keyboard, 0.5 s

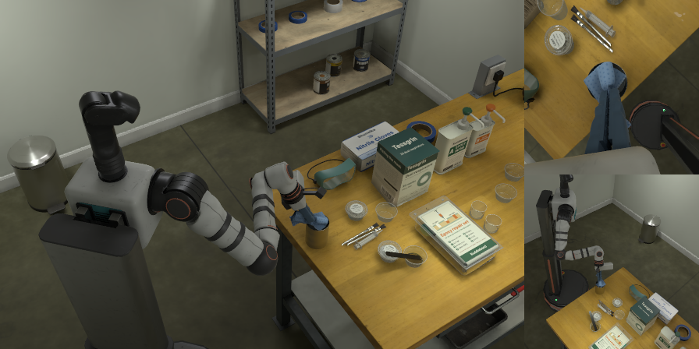R 118 1334 1130, 44 90 -1, 1 -2 -100, 2. Camera 1458, -2 71 70, 100 2 0

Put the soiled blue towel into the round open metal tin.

> d27 f55 w1 j10 x2
